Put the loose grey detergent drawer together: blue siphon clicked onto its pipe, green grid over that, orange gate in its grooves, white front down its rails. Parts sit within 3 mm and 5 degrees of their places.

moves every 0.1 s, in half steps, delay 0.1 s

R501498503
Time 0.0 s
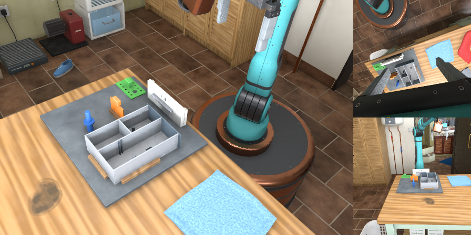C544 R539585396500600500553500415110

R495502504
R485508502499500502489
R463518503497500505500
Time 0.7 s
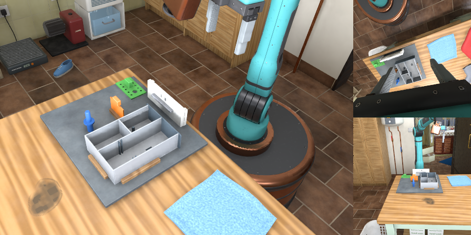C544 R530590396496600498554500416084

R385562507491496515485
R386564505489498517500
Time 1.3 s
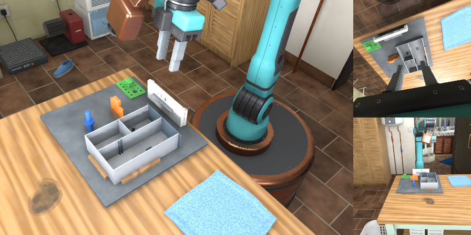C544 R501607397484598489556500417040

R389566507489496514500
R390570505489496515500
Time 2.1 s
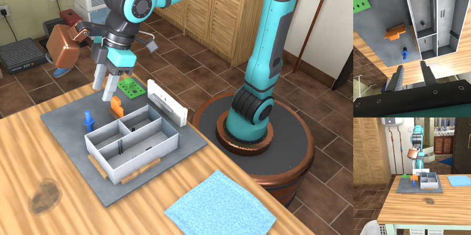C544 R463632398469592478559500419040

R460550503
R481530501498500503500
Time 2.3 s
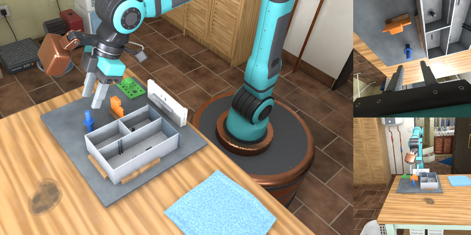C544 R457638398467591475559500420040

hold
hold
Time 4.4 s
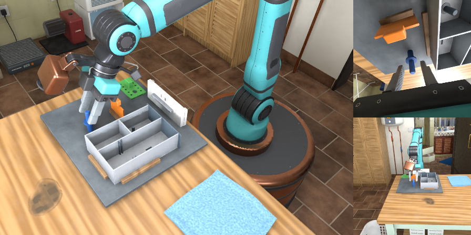C544 R454651398465590474559500420040

hold
hold
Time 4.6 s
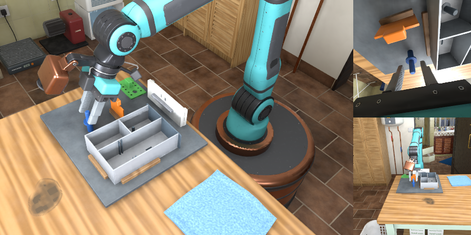C544 R454651398465590474559500420029

R502496501500500500500
hold
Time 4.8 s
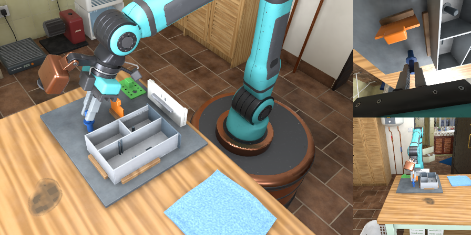C544 R454651398465590474559500420012

hold
R502496501
R502488501
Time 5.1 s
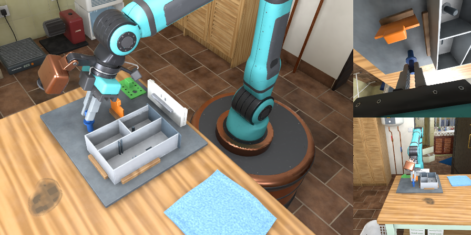C544 R454650398465590474559500420011

R502474501
R503448502
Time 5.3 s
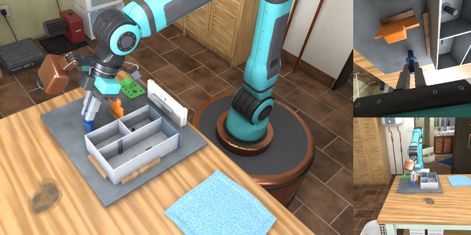C544 R454650398465590474559500420011

R511428501500498500500
R531410497500496500500
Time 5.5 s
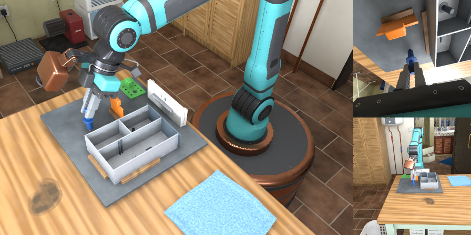C544 R454647398465590474559500420011

R557408493500492500500
R583416487500490500500
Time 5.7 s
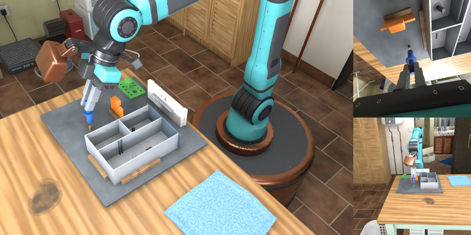C544 R456640398465590474560500420011

R600432487500486500500
R610462485500486500500
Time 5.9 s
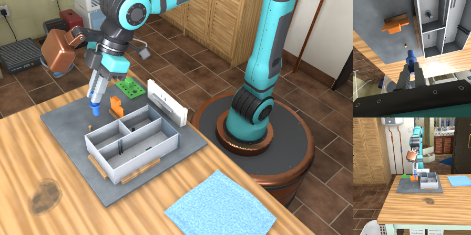C544 R462632397466590473562500422011

R611494485500486500500
R587534488498488499500
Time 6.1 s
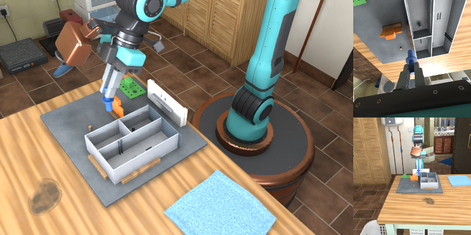C544 R471628395467590472566501425011

R558560494
R526564499
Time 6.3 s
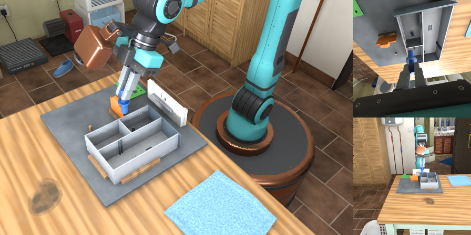C544 R480630394467590471568501427011

R510548500
R503526502
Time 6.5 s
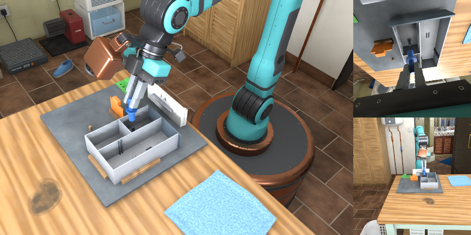C544 R483636393468590470569500428011

hold
hold
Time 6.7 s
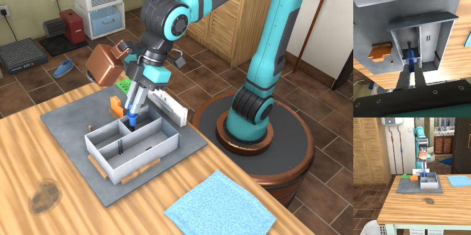C544 R483639393469590470569500428011

hold
R502502501502500501500
R502506501
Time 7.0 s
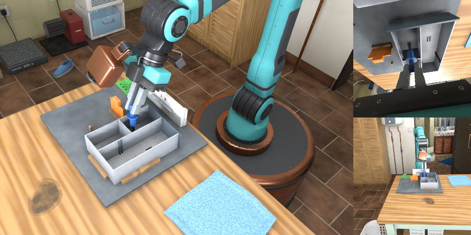C544 R483639393469590470569500428011

R502512501
R502514501
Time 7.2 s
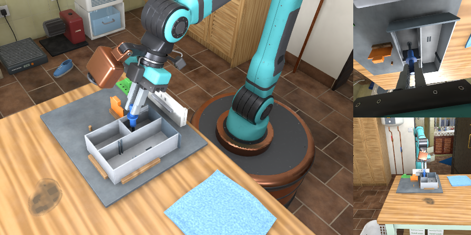C544 R483640393468590470569500428011

R502522501
R500530500
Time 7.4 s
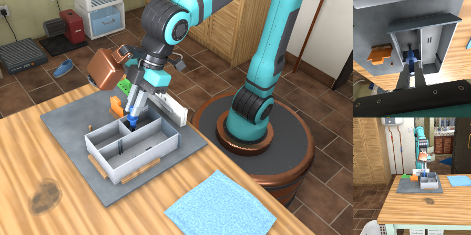C544 R483641393468590470569501428011

R502534501
R500534503
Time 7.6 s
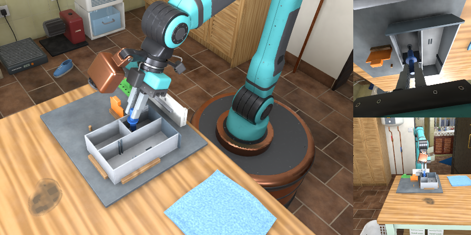C544 R483644393468590470569501428011

R500528503
R500524503
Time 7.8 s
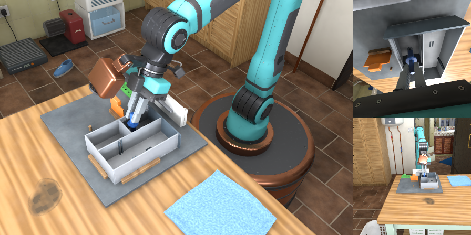C544 R483647393468590470569501428011

R502522501
R502522501
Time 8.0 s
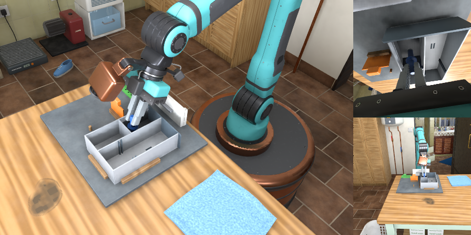C544 R483649393468590470569501428011

hold
hold
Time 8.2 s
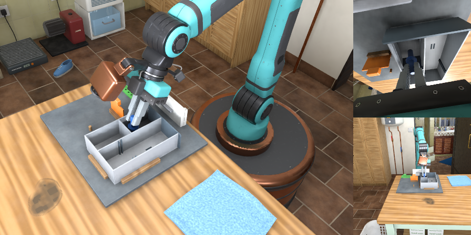C544 R483649393468589469569500428011

R500514500
R500508500
R500502500
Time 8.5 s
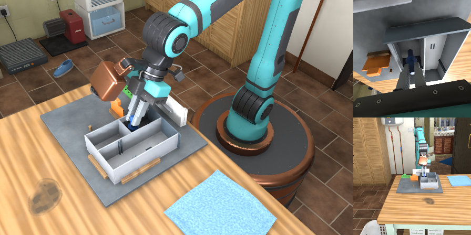C544 R483649393468590469569500428011

R502496501
R502494501
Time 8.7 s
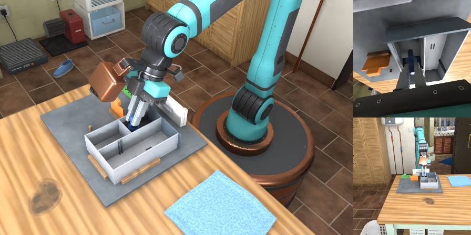C544 R483649393468590470569501428011

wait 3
R502496501500500500514
hold
hold
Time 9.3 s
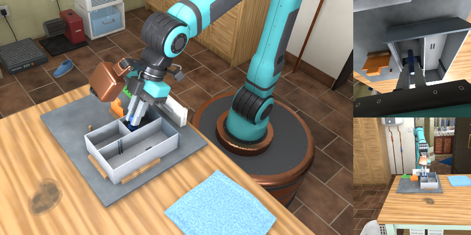C544 R483649393468590470569501428011

hold
hold
hold
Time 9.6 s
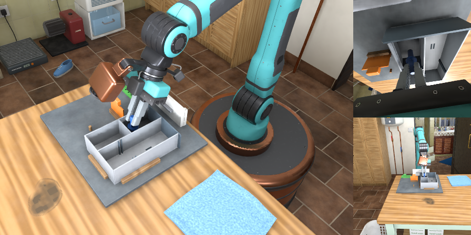C544 R483649393468590470569501428011

hold
R500498503
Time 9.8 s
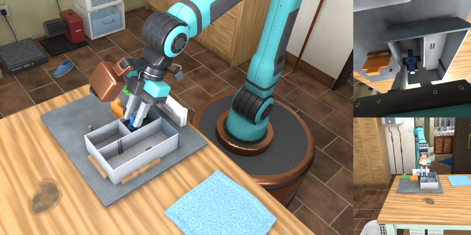C544 R483649393468590470569501428025

R500496503
R500486503
R502470501
R502444504
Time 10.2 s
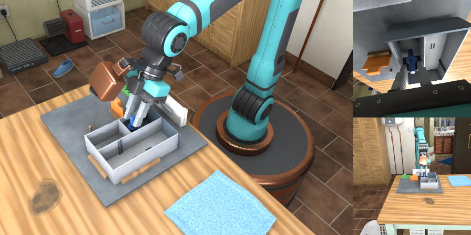C544 R483648393468590470569501428025

R500426510500500500509
R494432545500502500500
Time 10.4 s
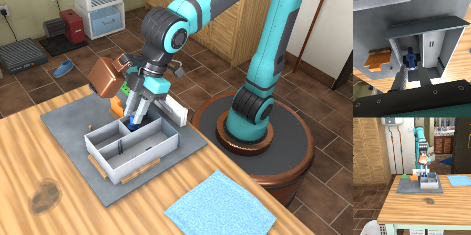C544 R483645393468590470569501428025

R488454583500504500515
R483486614501506498500
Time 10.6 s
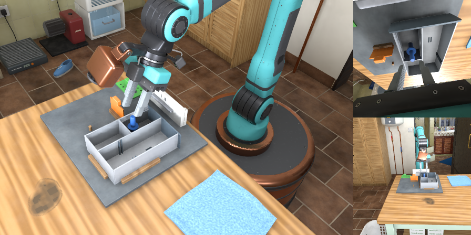C544 R483638395468590471569501428034

R482508626501506498508
R481526626501506498500
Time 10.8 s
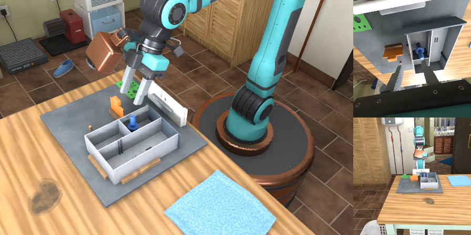C544 R481636405468590471568500427044

R481534624501508498500
R480540623
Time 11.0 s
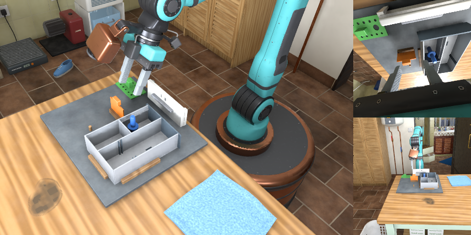C544 R480638415468591472567500426052

R482546619503506499500
R485552610503506499500
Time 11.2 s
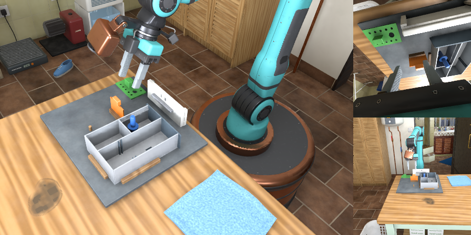C544 R478641426468591472565500424052

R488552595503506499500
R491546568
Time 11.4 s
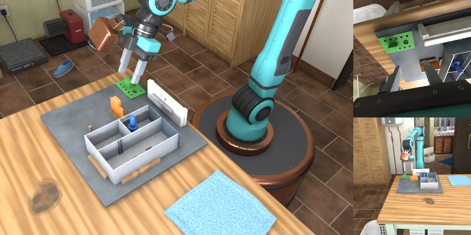C544 R476646435468591473564500423052

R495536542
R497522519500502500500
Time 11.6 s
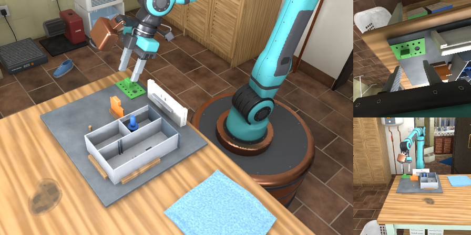C544 R475650442468591474563500423052

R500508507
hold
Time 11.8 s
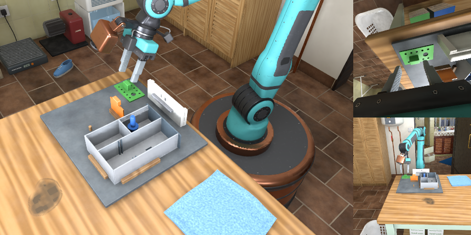C544 R475653445468591474563500422052

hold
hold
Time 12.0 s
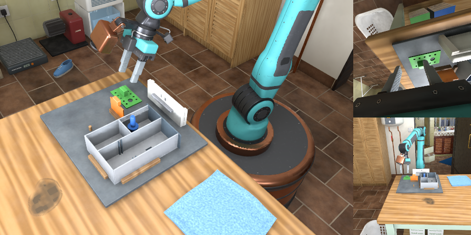C544 R475653445468591474563500422052

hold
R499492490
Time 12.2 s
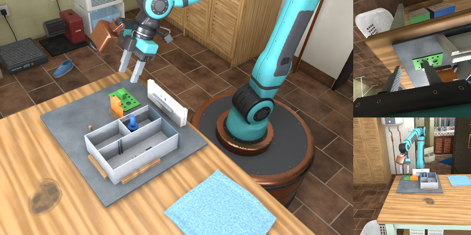C544 R475653445468591474563500422052

R496488476
R489490446500498500500
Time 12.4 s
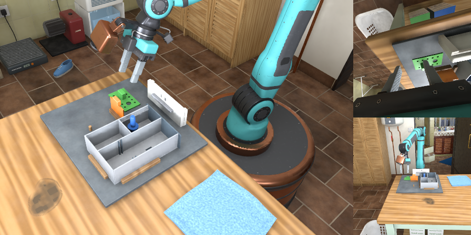C544 R475653444468591474563500422052

R482500426
R483522428
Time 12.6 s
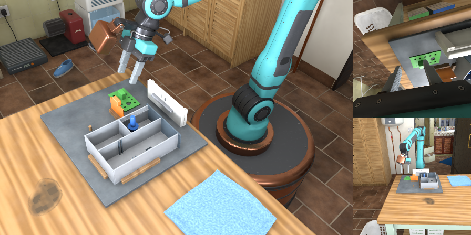C544 R474652441468591474563500422052

R489540450499498502500
R496542476499498502500
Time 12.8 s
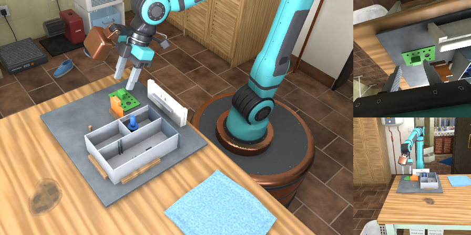C544 R472653434468591474563500422052

R500532493499498502460
R503518499500500500460
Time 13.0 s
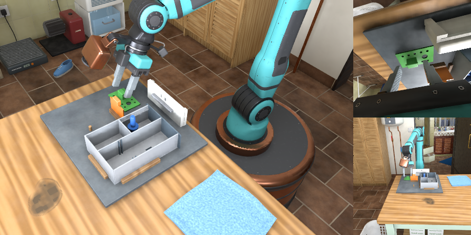C544 R471657431468591474564500423052

R502506501500500500460
hold
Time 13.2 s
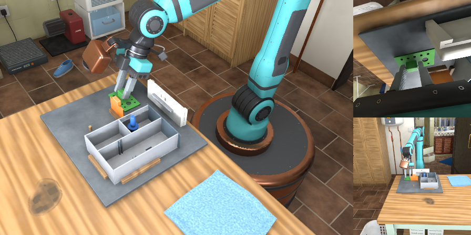C544 R471660431468591474564500423025

hold
R502488501
R502472501
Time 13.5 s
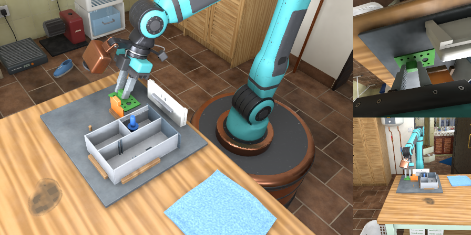C544 R471660431468591474564500423025

R503442499500502500500
R504416498500506500500
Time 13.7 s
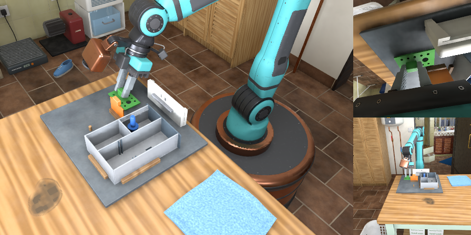C544 R471657431468591474564500423025

R509394487500520500500
R513388475500536500500
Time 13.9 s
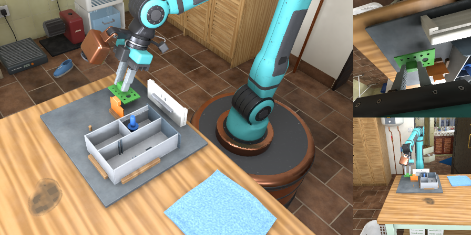C544 R472650431468591474562500422025

R521402461500556500500
R526424453500568500500
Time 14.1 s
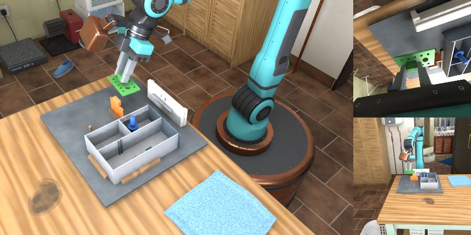C544 R473640428465591478553500415025

R527450449499574502500
R529468448499576502500
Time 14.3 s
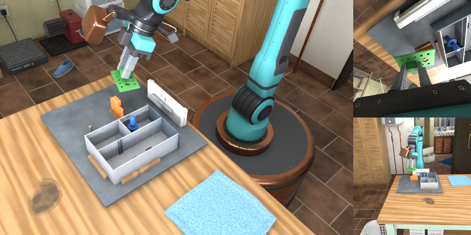C544 R475634424461591486534500406025

R531486448500578500500
R533496448500580500500
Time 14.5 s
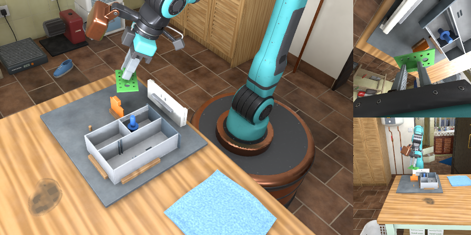C544 R477632419459591495512500401025

R533502448500578500500
R535508447500578500500
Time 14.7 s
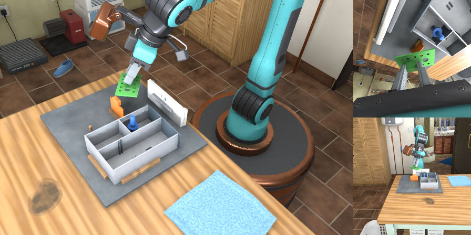C544 R480632415459591505488500401025

R536514447500578500500
R535520447502578499500
